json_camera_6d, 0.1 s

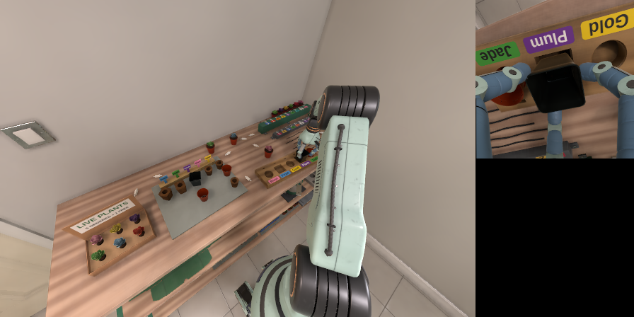R 357 -32 862, 0 70 71, -97 -18 18, 57, tips 0 -37 146, 32 18 146, -32 18 146. Base. Head -33 46. Camera 1534, 0 -69 -72
{"arm": {"position": [0.357, -0.032, 0.862], "rotation": [-0.256, 0.691, -0.676, -0.967, -0.181, 0.181], "gripper": 0.057, "thumb": [0.000, -0.037, 0.146], "index": [0.032, 0.018, 0.146], "middle": [-0.032, 0.018, 0.146]}, "base": [0.000, 0.000, 0.000], "head": [-0.582, 0.807]}

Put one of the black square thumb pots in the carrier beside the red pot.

{"arm": {"position": [0.357, -0.022, 0.872], "rotation": [-0.256, 0.692, -0.675, -0.967, -0.181, 0.182], "gripper": 0.042, "thumb": [0.000, -0.032, 0.145], "index": [0.026, 0.014, 0.145], "middle": [-0.026, 0.015, 0.145]}, "base": [0.000, 0.000, 0.000], "head": [-0.581, 0.807]}
